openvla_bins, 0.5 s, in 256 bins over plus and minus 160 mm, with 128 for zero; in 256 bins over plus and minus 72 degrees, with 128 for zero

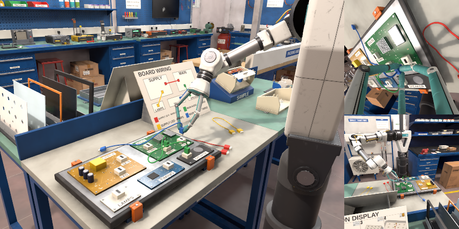R 44 56 1023, -38 92 -6, 92 37 -15, 6, tips 0 -13 198, 1 0 195, -12 8 199. Base. Camera 1377, 2 -93 -37

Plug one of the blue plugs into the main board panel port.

128 130 130 128 128 128 16 128 128 128 128 128 128 128 128 128 128 128 128
